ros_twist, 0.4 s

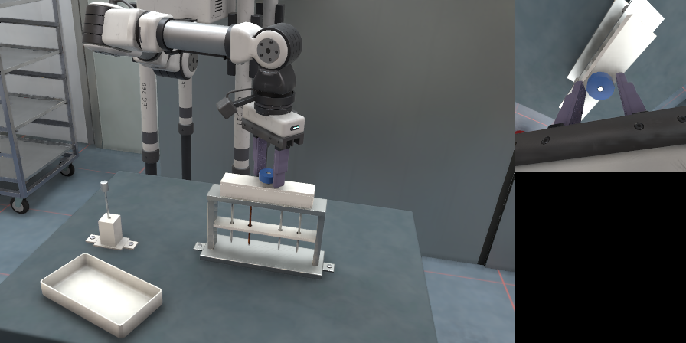R 660 383 183, 0 1 -100, -58 -81 -1, 43. Base. Camera 1385 561 562, -86 -24 -45, -29 96 5

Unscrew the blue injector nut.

twist: {linear: {x: 0.000, y: 0.000, z: 0.000}, angular: {x: 0.01, y: 0.00, z: -1.91}}
gripper: {position: 0.028}
cmd_vel: {linear: {x: 0.000, y: 0.000}, angular: {z: 0.000}}
